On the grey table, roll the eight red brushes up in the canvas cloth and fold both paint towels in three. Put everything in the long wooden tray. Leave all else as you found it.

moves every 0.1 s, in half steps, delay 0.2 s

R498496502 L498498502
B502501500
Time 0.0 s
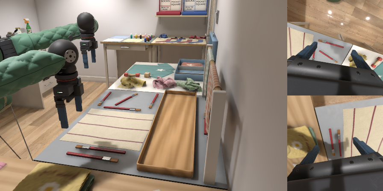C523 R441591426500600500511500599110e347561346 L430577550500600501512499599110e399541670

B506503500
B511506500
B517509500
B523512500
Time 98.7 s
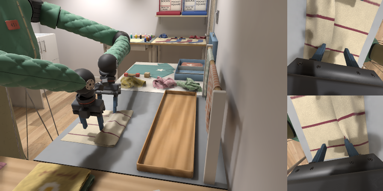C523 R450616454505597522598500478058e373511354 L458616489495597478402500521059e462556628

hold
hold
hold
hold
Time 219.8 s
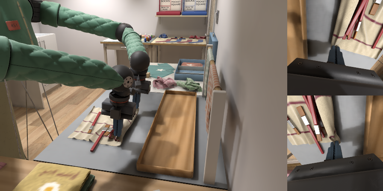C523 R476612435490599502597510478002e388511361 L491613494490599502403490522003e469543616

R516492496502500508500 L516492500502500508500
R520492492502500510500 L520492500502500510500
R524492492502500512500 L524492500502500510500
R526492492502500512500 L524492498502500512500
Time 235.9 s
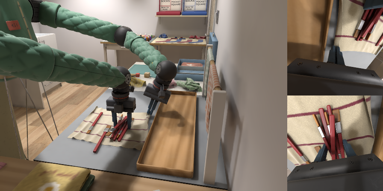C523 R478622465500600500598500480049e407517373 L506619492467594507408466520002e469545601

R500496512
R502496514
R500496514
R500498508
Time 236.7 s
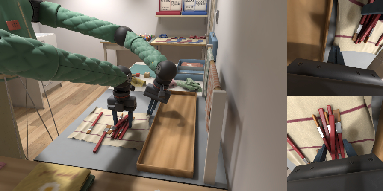C523 R478622468500600500598500480052e409517374 L506619492467594507408466520002e469545601

hold
R500490502
R498482502
R498476502
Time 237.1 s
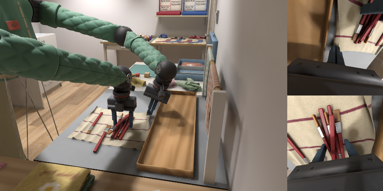C523 R478621468500600500598500480058e409517374 L506619492467594507408466520002e469545601

R498478502500500500497
R496482500500506500500
R492488498500514500500
R488492494500520500497e498498498
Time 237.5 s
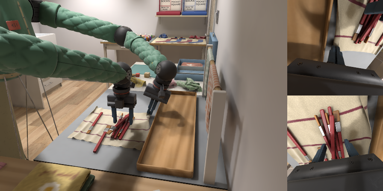C523 R478618468500600500598500478057e408516374 L506619492467594507408466520002e469545601

R486494492500526500497
R488492494500524500500
R490494496500518500497
hold
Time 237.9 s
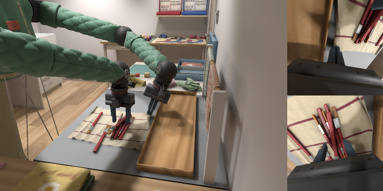C523 R476617466500600501593500463052e405515372 L506619492467594507408466520002e469545601

R496498502498504500497
hold
R498496502500500500497
hold
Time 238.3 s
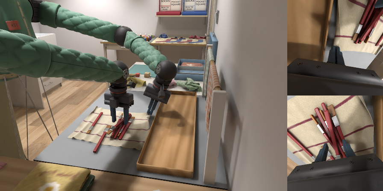C523 R475617466500600500591500459046e405515372 L506619492467594507408466520002e469545601

R498496502500500500497
hold
R498498502500500500497
hold
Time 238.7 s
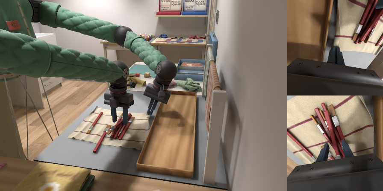C523 R475617466500600500591500459037e405515372 L506619492467594507408466520002e469545601

R498496502500500498496
R498498502
R496500502500500500496
R496504502
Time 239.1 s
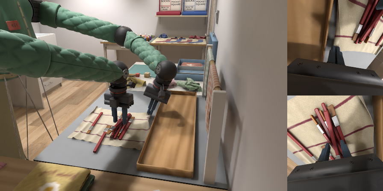C523 R475617466501600500591500459029e405515371 L506619492467594507408466520002e469545601

R494506502498500500497
R494506502
R496504504500500500500
hold
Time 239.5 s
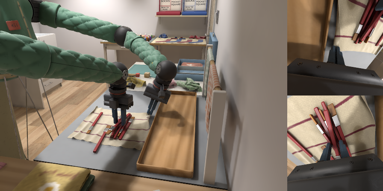C523 R475618466500600500591500459026e405516372 L506619492467594507408466520002e469545601

R498502502500500500496
hold
R498498502500500500495
hold
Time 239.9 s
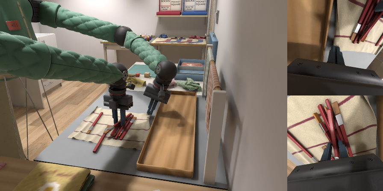C523 R475619466500600500591500459023e405516372 L506619492467594507408466520002e469545601

hold
R498498502498500500496
hold
R498498502500500498496
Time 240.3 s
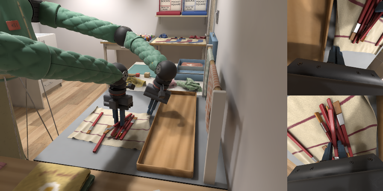C523 R475619466500600500591500459014e405516372 L506619492467594507408466520002e469545601

hold
R498498502500500500497
hold
hold
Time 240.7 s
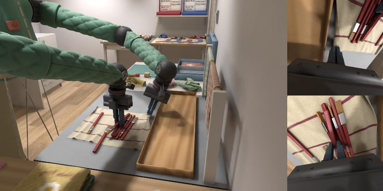C523 R474619466500600500591500459011e405516371 L506619492467594507408466520002e469545601

hold
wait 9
R498494502
R498490502
R498488502
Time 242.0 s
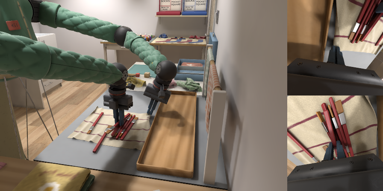C523 R474619466500600500591500459011e405516372 L506619492467594507408466520002e469545601

R500488502
R502490504500496500500
R508494506500492500500
R514496510500486500500
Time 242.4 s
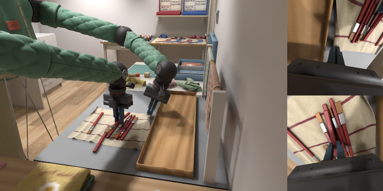C523 R475617466500600500592500460011e405516371 L506619492467594507408466520002e469545601

R518496512500482500500
R520496514498480500500
R522496514498482498500
R516496512500486498500
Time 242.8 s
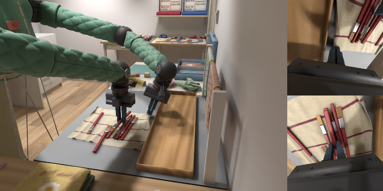C523 R478617468500600500595500469011e408515374 L506619492467594507408466520002e469545601

R510496510500488500500
R504500506
R500504502
R498506500
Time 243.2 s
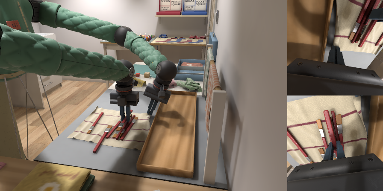C523 R481617470500600500598500479011e410515376 L506619492467594507408466520002e469545601

R498506500
hold
hold
hold
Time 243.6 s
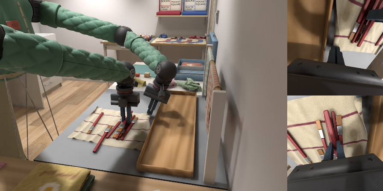C523 R481619470500600500598500479011e411516376 L506619492467594507408466520002e469545601

R498492502e510496508
R498488502e508496506
R498484504
R500486502
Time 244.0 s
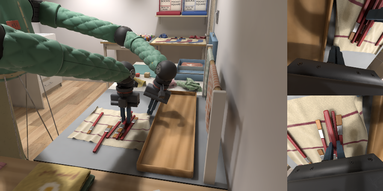C523 R481618470500600500598500479011e411515376 L506619492467594507408466520002e469545601

R504488502500502500500
R506494500500506500500
R506496500500508500500
R506498500500508500500
